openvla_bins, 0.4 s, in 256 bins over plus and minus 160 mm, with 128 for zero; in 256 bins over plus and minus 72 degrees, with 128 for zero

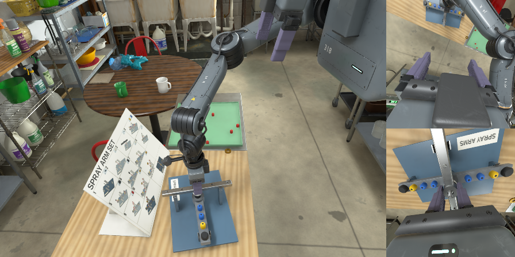R 14 205 885, 9 78 62, -13 -61 78, 31. L 182 -199 593, -9 70 71, -14 -71 69, 94. Base. Camera 1687, -8 -77 -63

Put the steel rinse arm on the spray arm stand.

128 130 130 128 128 128 125 128 128 128 128 128 128 255 128 128 128
